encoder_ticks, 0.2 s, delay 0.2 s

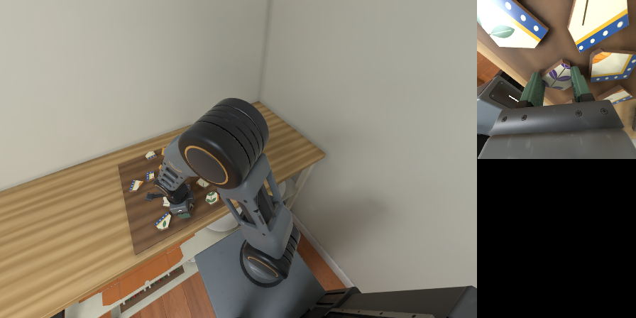R joints -30 15 132 0 33 138, 346 164 29, 0 0 -100, 95 -32 0, 47. Torso joints 462. Base. Camera 6 127 646, 56 -33 -76, -51 -86 0
1709,2219,3549,2049,2424,3621,47,462,0,0,2048

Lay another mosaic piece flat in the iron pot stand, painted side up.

1709,2213,3549,2049,2430,3621,43,463,0,0,2048
